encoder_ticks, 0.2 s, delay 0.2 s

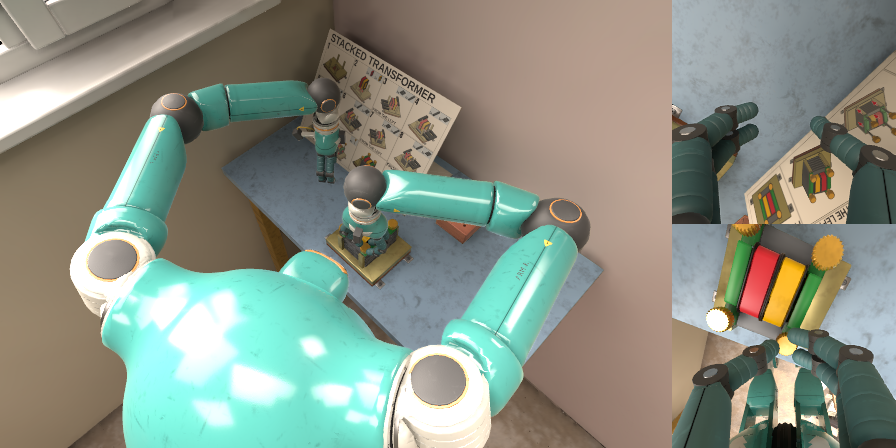R joints 85 40 -72 122 -101 89 10, 338 -30 115, 10 4 -99, -2 -100 -4, 9, tips 0 -13 145, 12 11 146, -12 15 146. L joints 90 42 -84 74 -86 78 60, 541 135 76, -1 0 -100, 98 18 -1, 49, tips 0 34 146, 12 -32 147, -12 -32 147. Torso joints 485. Base. Camera -96 -183 916, 48 24 -84, 37 -93 -6
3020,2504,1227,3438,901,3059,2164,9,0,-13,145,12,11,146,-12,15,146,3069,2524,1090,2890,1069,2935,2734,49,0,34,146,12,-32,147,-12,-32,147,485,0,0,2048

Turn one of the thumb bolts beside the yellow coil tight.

2992,2494,1256,3437,891,3090,2607,0,0,-7,143,12,9,145,-12,9,145,3070,2524,1091,2890,1069,2935,2734,49,0,34,146,12,-32,146,-12,-33,147,485,0,0,2048
